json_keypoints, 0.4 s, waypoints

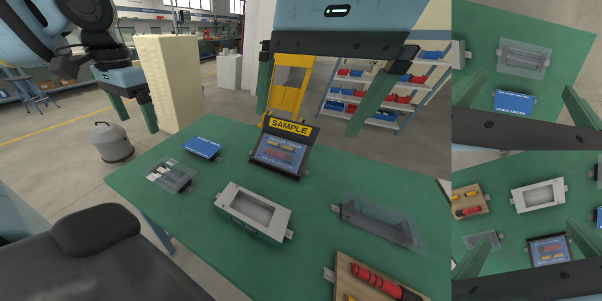R 428 58 1175, 0 0 -100, 0 100 0, 110. L 371 408 1090, 0 0 -100, 0 100 0, 110. Base. Camera 203 45 1270, 66 41 -63, 53 -85 0
{"right": {"points": [427.9, 57.6, 1294.6, 428.0, -7.4, 1174.6, 428.0, 122.6, 1174.6]}, "left": {"points": [371.5, 407.8, 1210.0, 371.4, 472.9, 1090.0, 371.5, 342.9, 1089.9]}, "base": [0.0, 0.0, 0.000]}

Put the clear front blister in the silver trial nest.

{"right": {"points": [428.0, 49.1, 1288.1, 425.7, 4.2, 1168.1, 430.4, 94.0, 1168.1]}, "left": {"points": [372.6, 408.8, 1206.4, 374.9, 453.8, 1086.4, 370.3, 364.0, 1086.4]}, "base": [0.6, 0.3, 0.000]}
